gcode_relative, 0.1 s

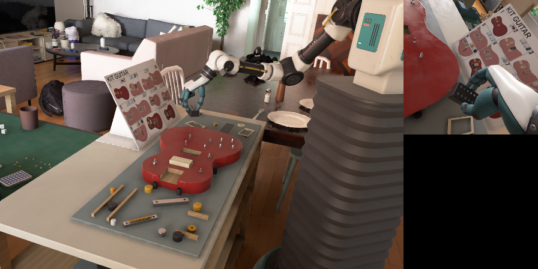R 481 -437 127, 0 -1 -100, 100 1 0, 33, tips 15 22 124, 23 70 125, 6 70 125, -10 43 56, -22 42 51. Base. Camera 935 873 604, -33 -86 -40, -94 32 9

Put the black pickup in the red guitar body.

G91 G1 X6.4 Y20.7 Z-0.2 A-0.1 B0.0 C4.2 S18.0
